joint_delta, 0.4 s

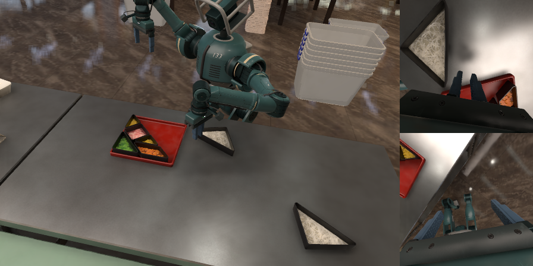R joints 151 36 -118 97 -43 99 -128, 378 -176 255, 0 0 -100, 0 -100 0, 110. L joints 105 59 -91 97 -80 101 135, 459 317 80, -1 -1 -100, 99 10 -1, 19. Torso joints 256. Base. Camera 1071 940 837, -54 -54 -65, -75 66 7

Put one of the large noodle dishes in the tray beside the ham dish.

R500500500500499500500500 L502605509615524527574500 B500500500
